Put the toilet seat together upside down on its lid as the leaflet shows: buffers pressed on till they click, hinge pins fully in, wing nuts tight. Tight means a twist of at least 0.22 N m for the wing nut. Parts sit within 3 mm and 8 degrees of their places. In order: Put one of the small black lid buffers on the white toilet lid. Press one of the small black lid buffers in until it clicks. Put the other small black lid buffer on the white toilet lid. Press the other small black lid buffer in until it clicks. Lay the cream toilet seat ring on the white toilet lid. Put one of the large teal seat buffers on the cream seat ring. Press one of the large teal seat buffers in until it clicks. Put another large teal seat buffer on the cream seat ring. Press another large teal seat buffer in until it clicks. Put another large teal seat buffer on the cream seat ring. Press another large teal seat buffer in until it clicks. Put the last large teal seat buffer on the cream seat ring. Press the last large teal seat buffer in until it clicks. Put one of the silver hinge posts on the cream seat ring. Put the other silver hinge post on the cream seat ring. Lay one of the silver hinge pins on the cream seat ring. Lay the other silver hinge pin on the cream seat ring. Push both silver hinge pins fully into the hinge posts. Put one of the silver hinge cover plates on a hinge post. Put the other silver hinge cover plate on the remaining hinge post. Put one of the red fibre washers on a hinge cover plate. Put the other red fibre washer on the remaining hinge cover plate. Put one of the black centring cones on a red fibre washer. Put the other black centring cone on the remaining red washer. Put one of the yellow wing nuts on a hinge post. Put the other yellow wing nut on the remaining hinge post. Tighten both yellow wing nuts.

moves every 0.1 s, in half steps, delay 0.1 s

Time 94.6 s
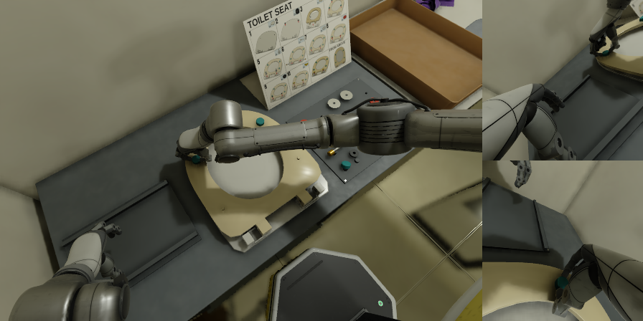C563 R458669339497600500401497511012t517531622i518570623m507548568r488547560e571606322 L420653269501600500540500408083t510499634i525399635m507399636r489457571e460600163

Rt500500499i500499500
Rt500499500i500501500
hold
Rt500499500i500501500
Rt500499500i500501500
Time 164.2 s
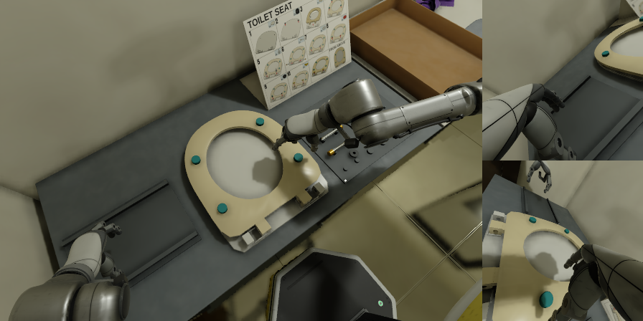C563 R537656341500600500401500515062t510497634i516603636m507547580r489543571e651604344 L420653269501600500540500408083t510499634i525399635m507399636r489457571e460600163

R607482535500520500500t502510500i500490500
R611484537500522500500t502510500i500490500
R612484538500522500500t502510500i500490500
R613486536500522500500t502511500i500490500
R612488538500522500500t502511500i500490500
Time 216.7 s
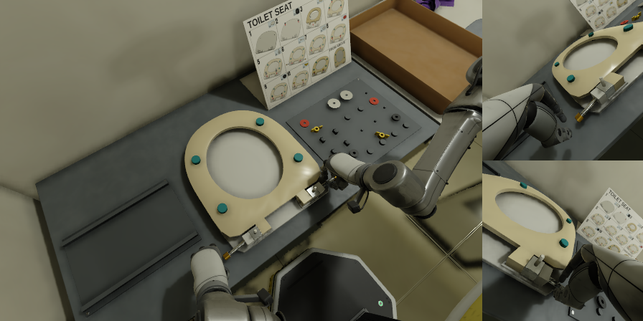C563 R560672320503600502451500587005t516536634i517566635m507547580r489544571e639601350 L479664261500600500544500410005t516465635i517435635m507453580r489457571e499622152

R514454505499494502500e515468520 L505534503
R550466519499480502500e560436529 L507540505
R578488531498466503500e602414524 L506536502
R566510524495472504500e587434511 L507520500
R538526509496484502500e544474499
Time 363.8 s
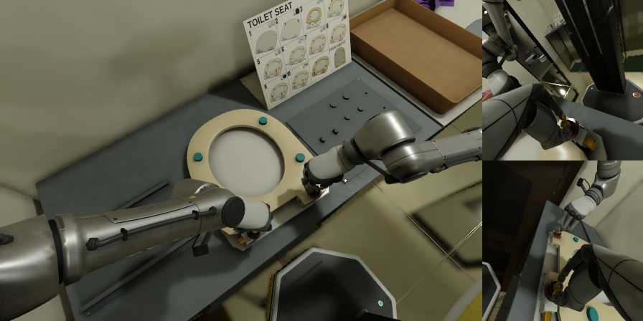C563 R546660311500600499402500483012t515528635i520565635m507547578r489544569e657621323 L502660283500600500400500501008t516465634i515427637m507453576r489456568e438545243

hold
Lm500500501r500500501
Rt501506499 Lt500501500r500500501
R502502504502518501500 L509500494499516502500i501506498m500500501
R502502504503534499500 L509500494499524502500r500500501
R502502504503534499500 L509498494500524500500
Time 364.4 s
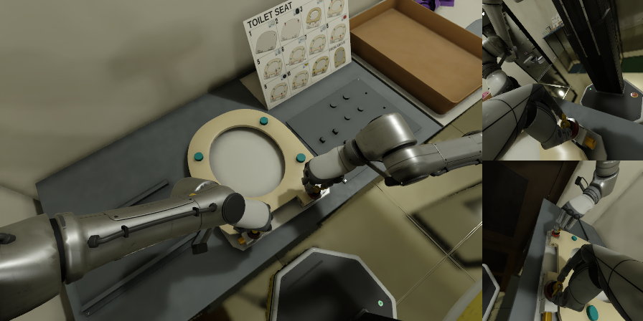C563 R546660311500600499401500489012t515528635i521565635m507547578r489544570e657624319 L502660283500600500400500504009t516465634i515426636m507453578r489456569e438546243

Lt500496499i502513497r500500499
Rt501508499i495502500 Lt501491498i503519496m500500497r500500497
Rt501509499 Lt501485496i504524494
Rm500500499r500500499 Lt501485496m500500497r500500497
R500500507503516502500 Lt501488496i504522494m500500497r500500497
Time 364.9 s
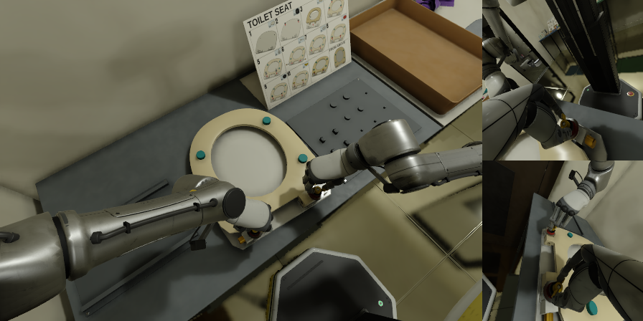C563 R546660310501600499400501496013t515527635i521564635m507547578r489544570e657625317 L502660283500600501400500507008t516464634i515426637m507453575r489456567e438546243

R500500507503524502500 Lt501491498i503518496m500500497r500499497
R501502506502522501500t501509498 L510500492499514502500t500494498i502515496m500500497r500499497
Lt500496499i502513497m500500497
R500500507503516502500m500500501r500500501 Lt500497499i502512497m500499499r500499500
Lt500498499i502511498m499500501r500500502
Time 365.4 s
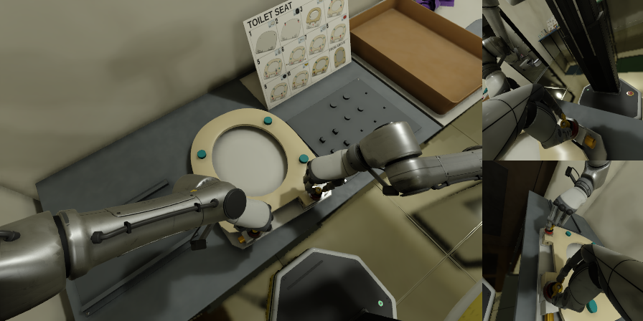C563 R546660310501600498400501502013t514526635i522563635m507547578r489544569e657627314 L502660283500600501400500508009t516464634i515426637m507453570r489455562e439546244

Rt502512498i496501500m500500499r500500499 Li502510498m499500502r500500503
R499500509503496502500t502511498m500500499r500500499 L508498491498496499500t500499500m500500502
R499500509503470502500t501509498i495503500m500500501r500500501 L508500491499468502500t500501500i502508498m500500502r500501504e499478502
R499500509503458502500t500504499i495507501m500500503r500500503 L506500492499456502500t499505500i501502499m500502505r500501505e501468506
R499498509502460501500t500501499i496509500 L505496493500460500500t499506500i500500499m500502505r500501505e490496476
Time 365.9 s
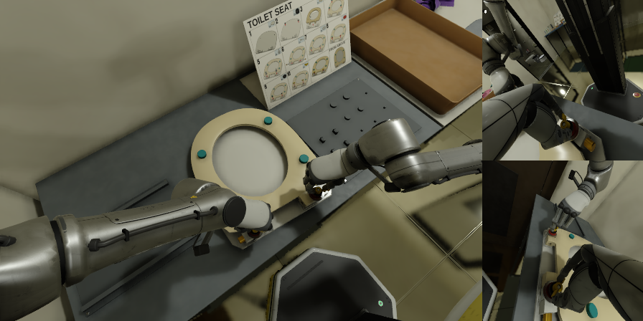C563 R546660310500600499401500489012t515528635i520564635m507547578r489544569e657624320 L503660283499600500400499494009t516465634i516428636m507453573r489455566e438544244

R499496504500464500500i498509501 L506494495501464498500t499506501i500499500m500501504e475548420
R499482502500466500500i497508500 L507482493501464498500i500498500m500500502e473566394
R500460500500468500500t500499500i498506500 L499462494501468498500t500502500i500499500m500499502e480540402
R511450522500476500500t499497500i498505500 L475450497503474499500t500503500i500498500e487488433
R527452560499484502500t499493500i500505500e501464534 L440452500502484501500t499506500i500495500e493428471
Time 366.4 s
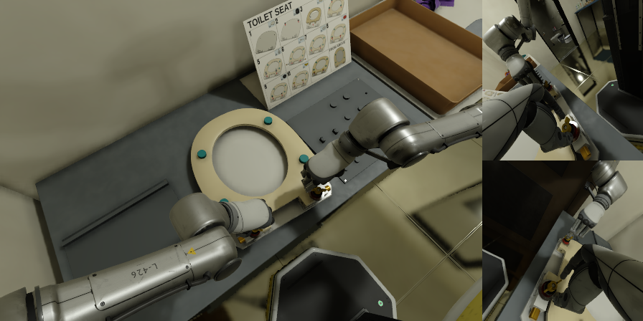C563 R546654312500600500412500453017t515528634i516576635m507547580r489544571e654608340 L502654282500600499410500457016t515472634i516426635m507454578r489456571e433549221

R536460585t499491500i501506500e532422549 L416460503500492500500t499508500i500492500m500499501e499406497
R537468588t498490500i501508500e537406552 L412470505500496500500t499510500i500490500m500499501e500436486
R535474584t498491500i500508500e531426533 L415476505t499509500i500490500e498478464
R528480565e523452520 L431480499i500494500
R521482551e514462515 L446482497
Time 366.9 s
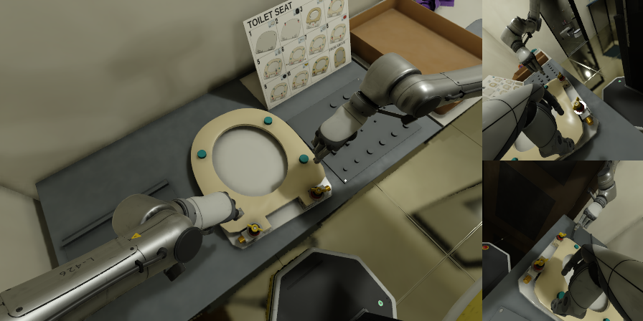C563 R555646333499600500414499448036t513515634i516587635m507547580r489544571e663591349 L479646284500600501412500452035t513485634i516413636m507453580r489456571e432536213

R514490529e504480508 L470490499
L491496499
hold
L503498499
hold
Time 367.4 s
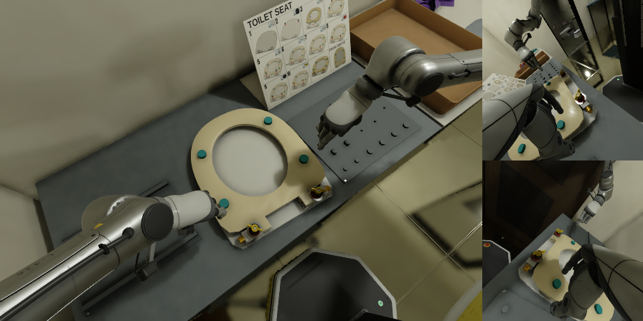C563 R557644339499600500414499448038t513514634i516588635m507547580r489544571e665588349 L474644283500600500412500452037t513486634i516412636m507453580r489456571e432536211

R501498498
hold
hold
hold
hold
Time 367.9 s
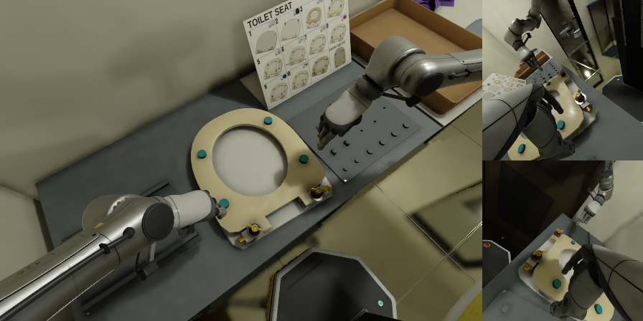C563 R557644339500600500414500448038t513514634i516588635m507547580r489544571e665588349 L474644283499600500412499452037t512486634i516412636m507453580r489456571e432536211

hold
hold
hold
hold
hold
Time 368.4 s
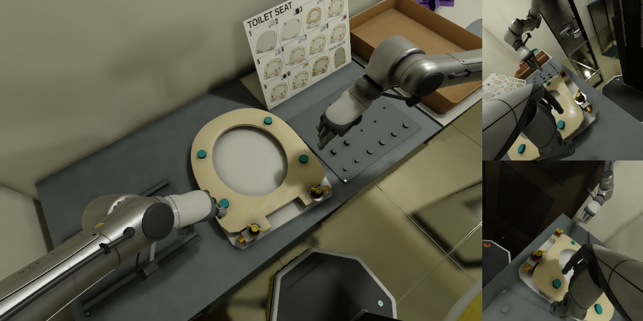C563 R557644339500600500414500448038t513514634i516588635m507547580r489544571e665588349 L474644283499600500412499452037t513486634i516412636m507453580r489456571e432536211

done
